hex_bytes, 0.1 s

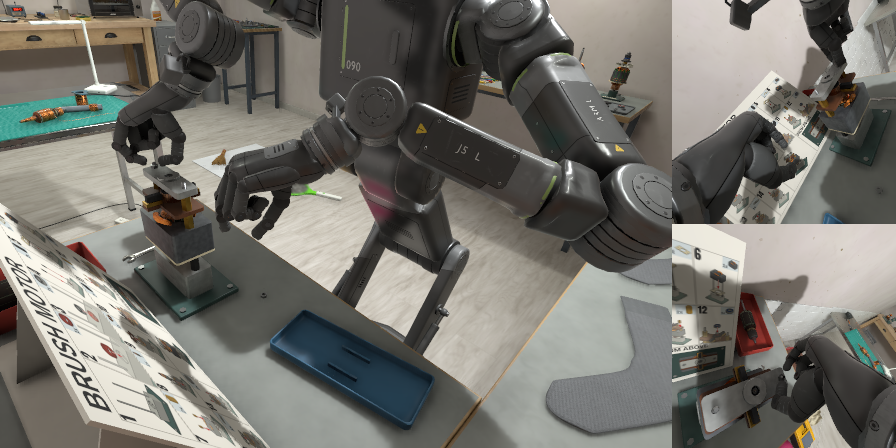R -272 277 600, 0 100 0, -100 0 4, 8, tips 18 30 106, 19 63 107, 6 44 67, -10 42 58, -22 41 52. L -104 286 451, -30 95 -6, 93 31 18, 15, tips 15 -26 124, 15 -68 125, 7 -44 74, -10 -40 66, -21 -39 60. Base. Camera 1303, 3 52 85, 100 -6 0

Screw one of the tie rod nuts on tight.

8058017F98027FD59EEC08008008008008008008007F88228017F383E800800800800800800800800800D88800800800800800800800800800800800800800800800800800800
